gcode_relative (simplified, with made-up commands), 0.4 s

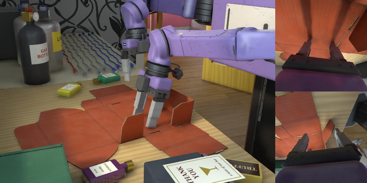R 392 -196 796, 1 21 -98, -100 0 -1, 88. L 500 2 748, 27 0 -96, 0 100 0, 60. Base. Camera 910 651 1119, -48 -80 -36, -86 51 0

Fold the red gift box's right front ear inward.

T1 G91 G1 X65.3 Y-0.8 Z-9.2 A-0.2 B1.6 C-8.6 S88.1
